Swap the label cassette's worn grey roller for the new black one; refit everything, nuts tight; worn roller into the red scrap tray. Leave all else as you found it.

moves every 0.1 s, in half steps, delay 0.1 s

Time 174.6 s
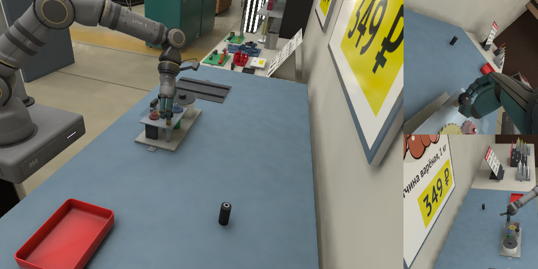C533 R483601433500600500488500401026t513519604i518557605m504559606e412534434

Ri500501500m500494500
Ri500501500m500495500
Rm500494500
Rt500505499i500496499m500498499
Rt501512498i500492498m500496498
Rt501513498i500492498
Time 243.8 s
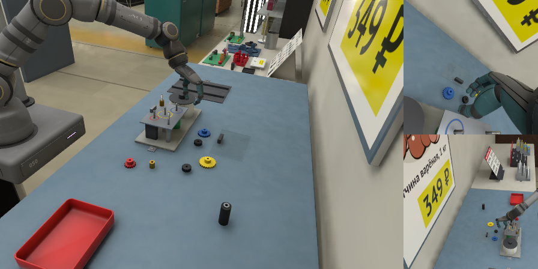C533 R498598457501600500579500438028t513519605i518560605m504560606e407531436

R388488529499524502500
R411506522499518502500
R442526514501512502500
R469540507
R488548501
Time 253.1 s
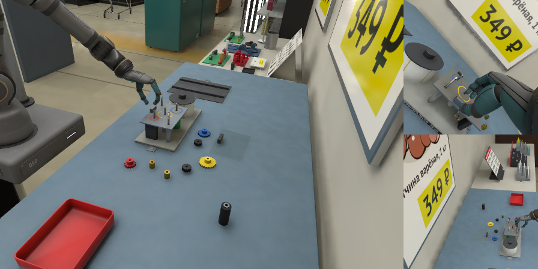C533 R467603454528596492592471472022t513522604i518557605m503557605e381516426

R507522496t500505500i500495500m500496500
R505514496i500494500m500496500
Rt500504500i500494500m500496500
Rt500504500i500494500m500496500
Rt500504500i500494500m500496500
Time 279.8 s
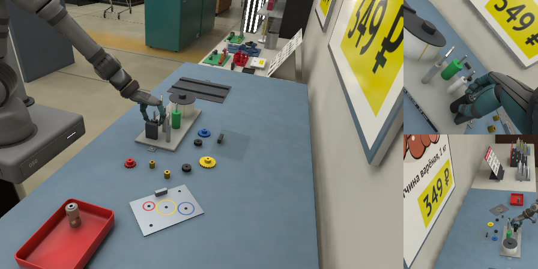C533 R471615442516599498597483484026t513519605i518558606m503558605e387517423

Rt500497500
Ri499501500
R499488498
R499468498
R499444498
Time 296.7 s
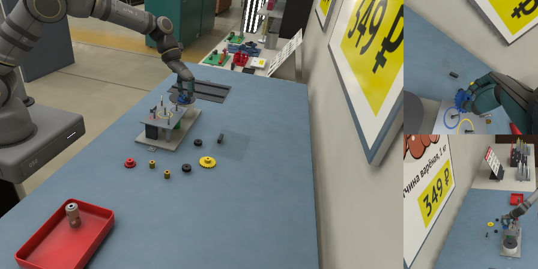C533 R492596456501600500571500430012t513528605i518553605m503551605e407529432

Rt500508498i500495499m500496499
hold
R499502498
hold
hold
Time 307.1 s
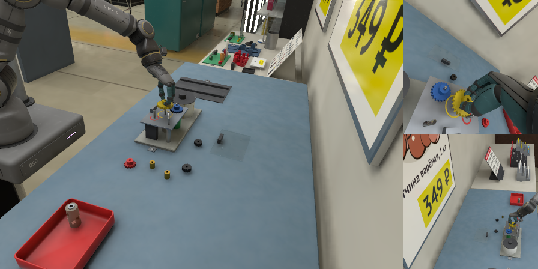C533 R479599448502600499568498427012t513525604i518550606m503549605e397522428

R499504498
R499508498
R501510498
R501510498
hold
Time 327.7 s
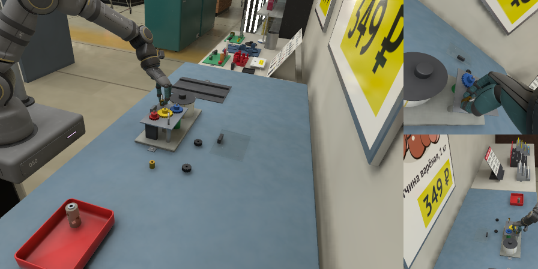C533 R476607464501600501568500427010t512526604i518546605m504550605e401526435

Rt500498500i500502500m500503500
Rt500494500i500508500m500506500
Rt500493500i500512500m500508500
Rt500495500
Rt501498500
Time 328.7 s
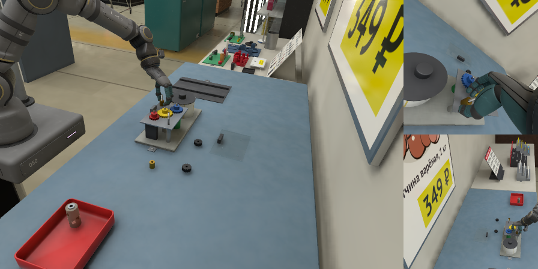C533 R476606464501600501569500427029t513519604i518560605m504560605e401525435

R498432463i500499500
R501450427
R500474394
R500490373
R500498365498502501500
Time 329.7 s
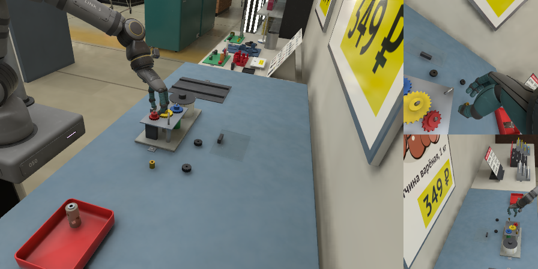C533 R476596427501600501568500427028t513519604i518559605m504560605e387517421

R499592405
R499598413499500502500
R499590430
R499574451
R499552473
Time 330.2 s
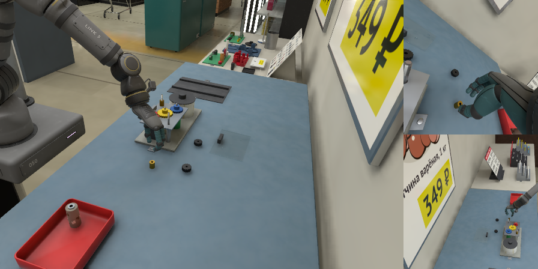C533 R475612408500600500568500427028t513519604i518559605m504560605e394519419

hold
R501510496
hold
hold
hold
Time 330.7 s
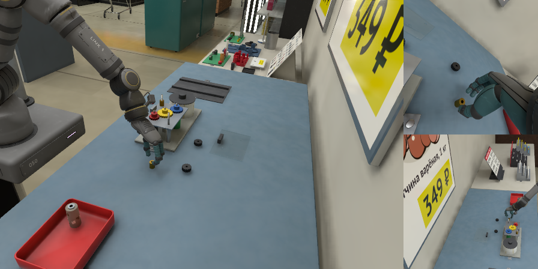C533 R475621403500600500568500427028t513519604i518559605m504560605e398521419

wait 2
R499510498
R499520498
R499528498
R502528499t500502500i500497500m500498500
R502520499t500505500i500495500m500496500
R502512499i500495500
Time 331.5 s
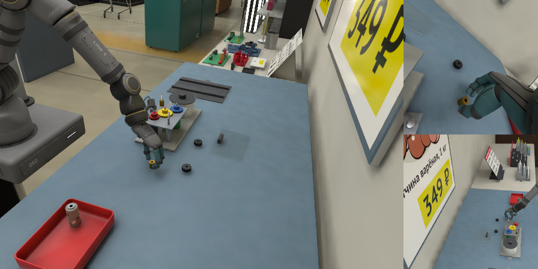C533 R475625403499600500568500427028t513519604i518559605m504560605e400522420

Rt500504500i500495500m500496500
R499502498t500504500i500495500m500496500
Ri500495500m500496500
Rt500504500i500495500m500496500
Rt500504500i500495500m500496500
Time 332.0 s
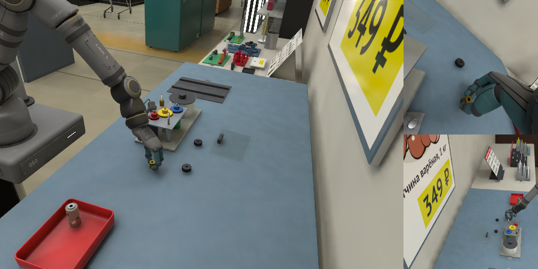C533 R475627403500600500568500427015t513525604i518551605m504554605e401523420

Rt499500500m500496500
Rt500499500i500500499m500496500
Rt500502499i500497499m499500500
Rt501508498i499495499
Rt501513497i499493498m500499499
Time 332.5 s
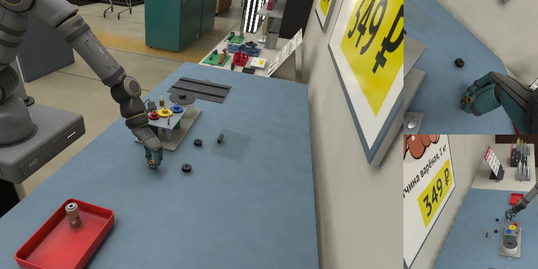C533 R475627403500600500568500427011t513525605i518548605m504549605e401523420

Rt501510498
Rt501507498i500494498
R500488500t501508498m500497499
R501470502
R503444512t501509497i499493497
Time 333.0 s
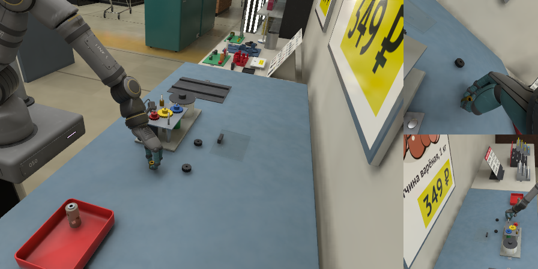C533 R475626403500600500568500427008t513528604i518547606m503550605e401523420

R507422527
R513406546
R517396562t501510497
R522392573
R522394581m501497498
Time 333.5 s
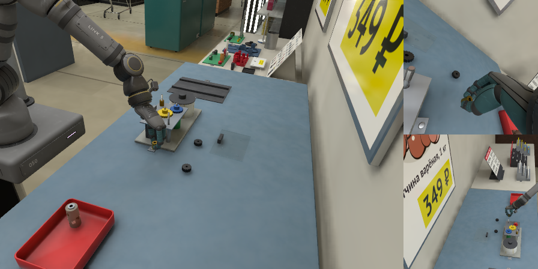C533 R477610410500600500568500427008t512528604i518547605m503550605e393519420

R524410587
R526434594
R523466585t502511497
R517498562m500496499
R511514534t502512496i499492497
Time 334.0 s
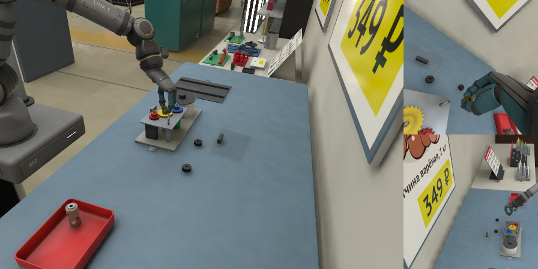C533 R482593429499600500568500427008t512528604i518547605m504550605e393519423

hold
Rm500496498
hold
R499500498
hold
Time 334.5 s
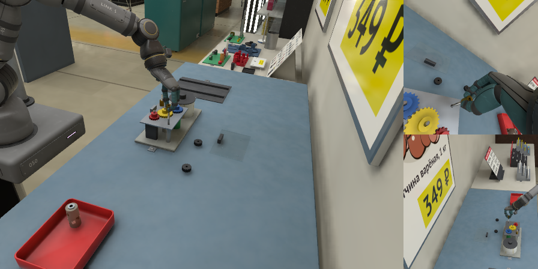C533 R484595433500600500568500427008t513528604i518547605m504550605e396520424

hold
hold
R500502500499500496500
R501504504498500492500
R499504504
R501504502
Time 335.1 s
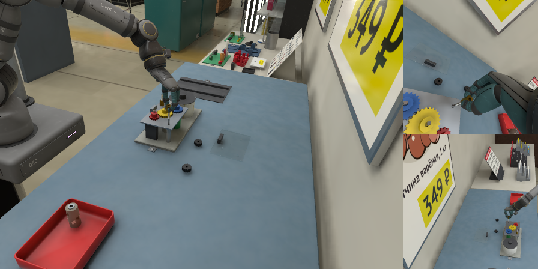C533 R484596434502600499568498427008t513528604i518547605m504550605e395520424

R499506498
R501508498
R499510498
R499510498
hold
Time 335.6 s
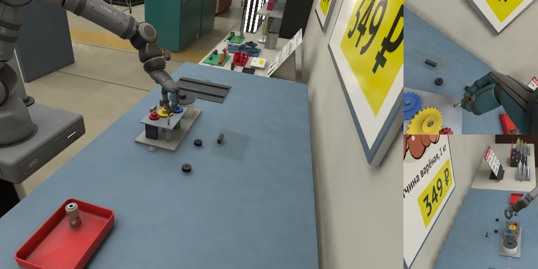C533 R484597434503600499568497427008t513528604i518547605m504550605e395520425

hold
hold
hold
R501518498
R501536498
R501548498
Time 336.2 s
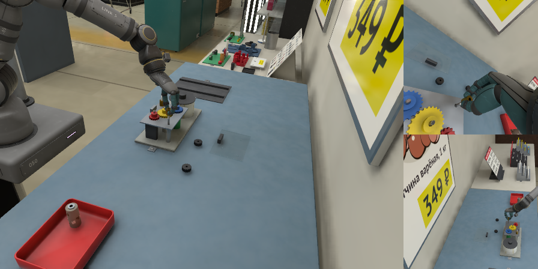C533 R484599434503600499568497427008t513528604i518547605m504550605e396521425

R499548498t500508498i500494498m500497499
R499534498t500503499i500498499m500499499
R500520500t500499500i500501500m500501500
Rt500499500
Rt500498500i500502500m500502500
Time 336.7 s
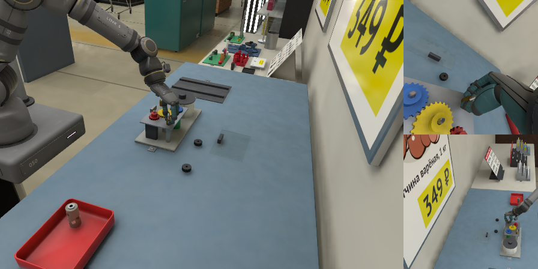C533 R484607434503600499568497427010t512527604i518548605m503551605e399523426

R499500498t500498500i500502500m500503500
Rt500494500i500508500m500506500
Rt500493500i500511500m500508500
Rm500506500
hold
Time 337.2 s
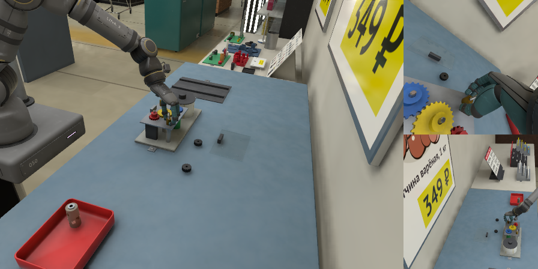C533 R484607434503600499568497427024t512521604i518557605m503558605e399523426

hold
R499478498
R501456498t500501500i500498500m500499500
R506434500498498501500
R519428503498494501500
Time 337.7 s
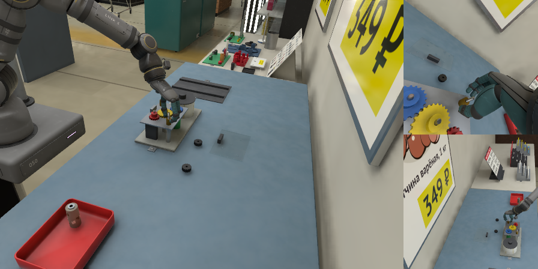C533 R484603434503600499568497427028t512519604i518560605m503560605e398522426

R550448509498484499500
R585478516498472499500
R609518520497464497500
R616548522497460497500e585558501
R617568524499460496500
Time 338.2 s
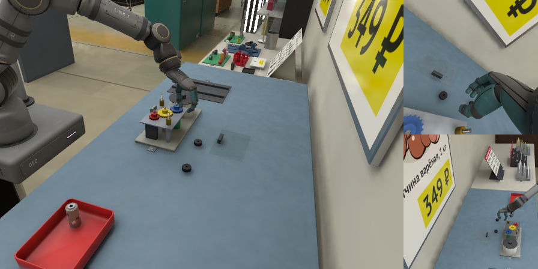C533 R496596437504600497577496436026t512520604i518558605m503559605e403525426

R614578523499460496500
R610582522498462494500
R603580519498464494500
R578570514498472494500
R550558509499482496500
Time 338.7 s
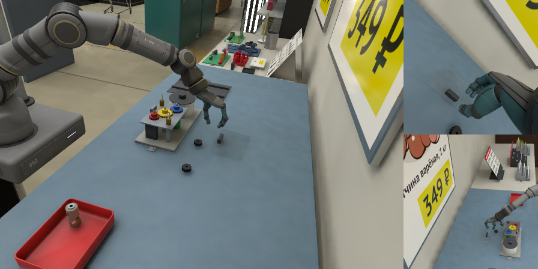C533 R522613442507600497592493463026t512520604i518558605m503559605e421542426

R524538504
R509520502501496498500
hold
hold
hold
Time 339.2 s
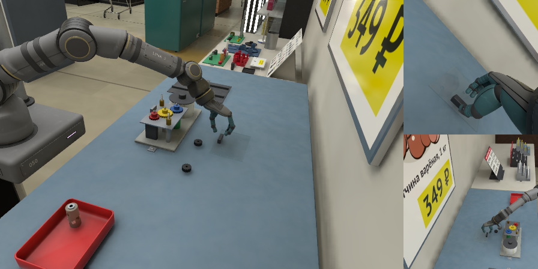C533 R526620443508600497594491468026t512520604i518558605m503559605e426550427

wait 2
R502512499
R502524499
R504532499
R502532499t500502500i500497500m500498500
R501524498t500505500i500495500m500496500
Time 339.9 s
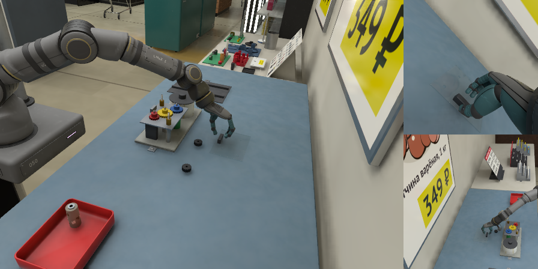C533 R527622443508600497594491468026t512520604i518558605m503559605e427552427

R499514498i500494500
Rt500504500i500494500m500496500
Rt500504500i500494500m500496500
Rt500504500i500494500m500496501
Rt500504500i500494499m500496500
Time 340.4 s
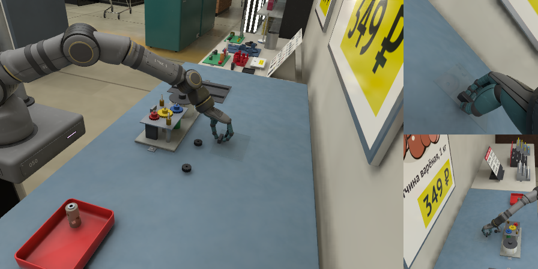C533 R527626443508600497594491468014t513525604i518551606m503554605e428553428

Rt500502500i500499499m500495500
Rt500499500m500495500
Rm500495500
Rt500504499i499498499m500500499
Rt501510498i499495499m500499499
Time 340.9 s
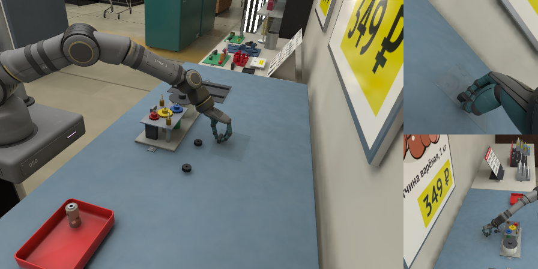C533 R527626443508600497594491468010t512525605i518549605m503548606e428553428

Rt501515496i499492498m500498499
Rt501514495i500491497m500496498
Ri500490497m500495498
Rt501513496
hold
R499488498
R498468499
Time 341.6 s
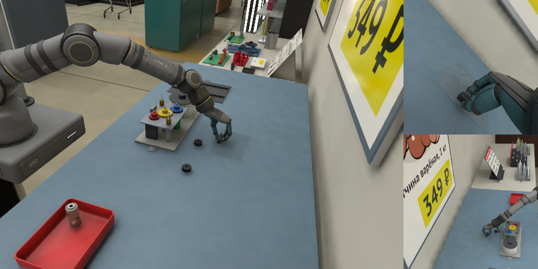C533 R527626443508600497594491468007t512528604i518548606m503548605e428553428

R482444501
R459424503
R434410508499498498500
R416404511
R404402512497498497500
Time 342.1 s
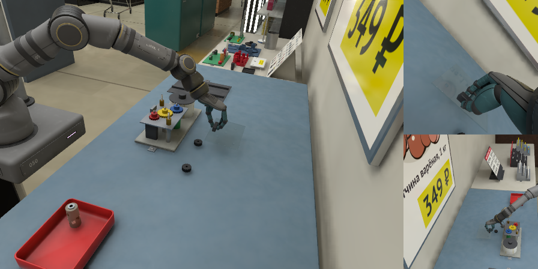C533 R522615444509600497594491468007t512528605i518548606m503549605e422543427

R400400513
R394406515
R388418516498500499500
R378438517497498497500
R368462520
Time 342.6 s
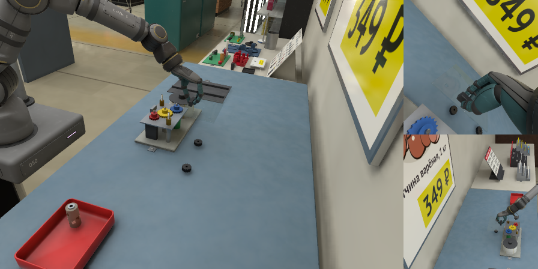C533 R501595447511599496594488469007t512528605i518548606m503549605e402524425

R368480518498498499500
R372492519498498499500
R396504514
R428520509499500498500
R462524504
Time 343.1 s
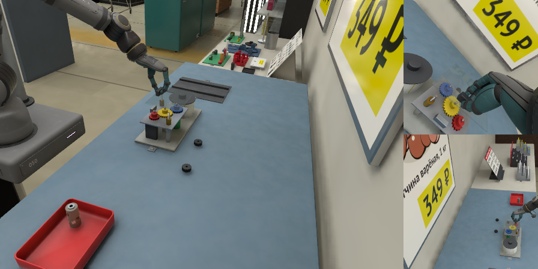C533 R475590451514599495595485471007t512528605i518548606m503549605e381515423

R484518502
hold
hold
hold
Rt502513496i499490496
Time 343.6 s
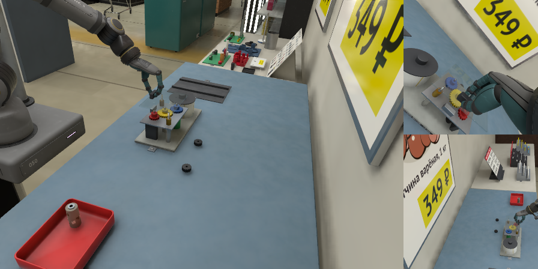C533 R470594452514599495594485471007t512528605i518548606m503549606e378515422

hold
hold
R501502496502502499500
R503504495504504499500
R503506495504506499500
R503504497504506501500
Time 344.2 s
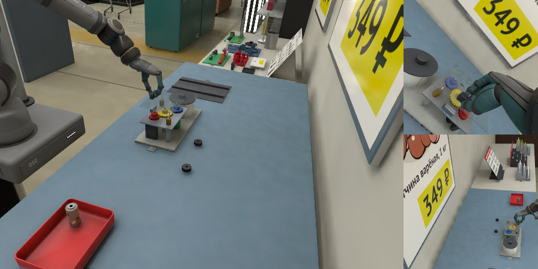C533 R470594452514599495594485470007t512528605i518547606m503549605e379515422

hold
R501500498502502499500
R501500498
hold
hold
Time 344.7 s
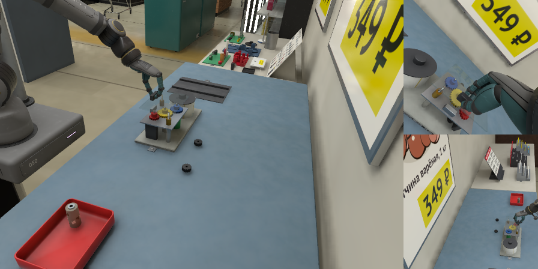C533 R470595452514599497593485467007t512528605i518547606m503549605e379515423

hold
R499500498501500502500
hold
R500504500
R502506499
R502510499
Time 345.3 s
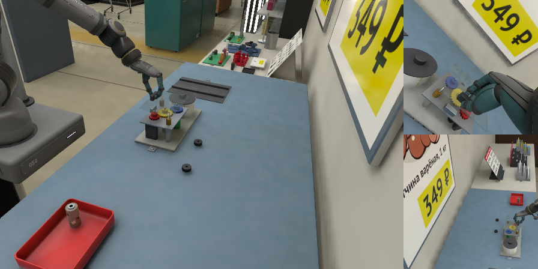C533 R470595452514599497593486467007t512528605i518547606m503549605e380515423

R501510498
hold
hold
R499500498t503513496i498489495
hold
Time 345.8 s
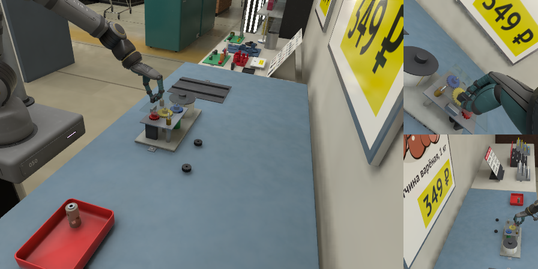C533 R470597452514599497593486467007t512528605i518547606m503549605e381516423

hold
R499508498
R499516498499502498500
R499522498499502496500
R499520498t502510497i500493497m501496498
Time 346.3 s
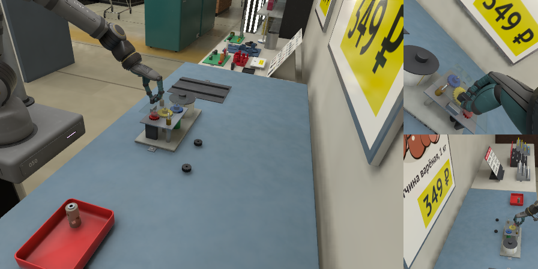C533 R470598452514599497593486467007t512528605i517547605m503548605e381516423

R499514498t501503499i500497499m500499499
R499510498t500499500i500501500m500501500
Rt500499500i500501500m500501500
Rt500498500i500502500m500502500
Rt500498500i500502500m500503500
